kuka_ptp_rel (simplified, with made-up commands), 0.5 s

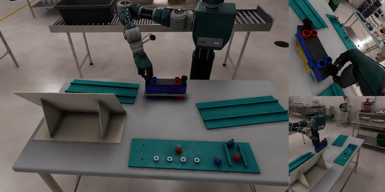R joints 74 101 -77 132 100 -50 -17, 367 -279 137, 0 -1 -100, 71 70 0, 20, tips 8 29 123, 21 67 125, 5 59 123, -10 43 56, -22 42 51. Torso joints 701. Base. Camera 1182 -19 751, -71 -24 -66, -29 96 -4

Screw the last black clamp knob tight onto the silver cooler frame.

PTP_REL {A1 -0.05, A2 -0.02, A3 -0.11, A4 -0.47, A5 0.43, A6 0.01, A7 -0.61}
GRIP(43.1)
SET_thumb({thumb_x 4.3, thumb_y -14.6, thumb_z 0.3})
SET_index({index_x 1.6, index_y 12.2, index_z 0.1})
SET_middle({middle_x 0.8, middle_y 17.3, middle_z 2.0})
SET_ring({ring_x 0.1, ring_y -1.8, ring_z 4.2})
SET_little({little_x 0.1, little_y -1.5, little_z 3.0})
SET_base({forward -0.4, left 0.4, turn_left 0.04})
